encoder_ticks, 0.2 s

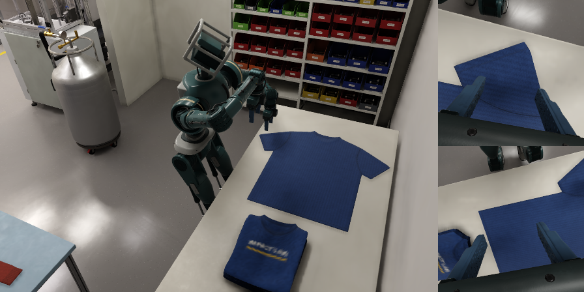R joints 121 31 -85 112 123 -98 85, 328 -77 1193, -1 1 -100, 0 100 1, 74. L joints 18 63 -32 136 63 -100 56, 295 266 903, 0 0 -100, 0 100 0, 73. Torso joints 429. Base. Camera 802 -1417 2156, -35 70 -63, 90 43 -3
3426,2400,1078,3324,3451,934,3013,74,2249,2766,1684,3600,2770,908,2681,73,429,0,0,2048

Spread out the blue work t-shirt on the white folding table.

3396,2487,1066,3357,3412,922,2954,69,2248,2766,1685,3601,2770,909,2681,69,429,0,0,2048
